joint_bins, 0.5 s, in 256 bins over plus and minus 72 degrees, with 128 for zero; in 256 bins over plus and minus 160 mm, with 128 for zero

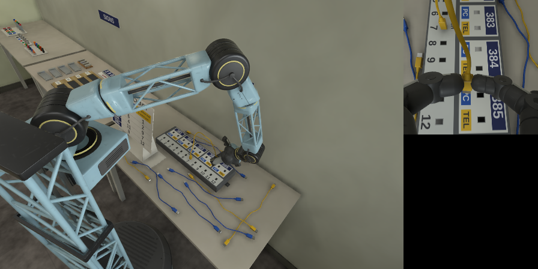R joints 54 68 1 93 44 55 -67, 533 -357 134, 25 64 -73, 92 -38 -3, 7, tips 0 -20 157, 30 98 175, 0 10 162, -30 95 176. Torso joints 772. Base. Camera -250 -558 1050, 68 26 -69, 41 -91 6

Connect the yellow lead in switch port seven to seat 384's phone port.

133 151 135 104 133 157 124 0 128 128 128 128 128 128 128 128 128 128 128 128 128 128 128 128
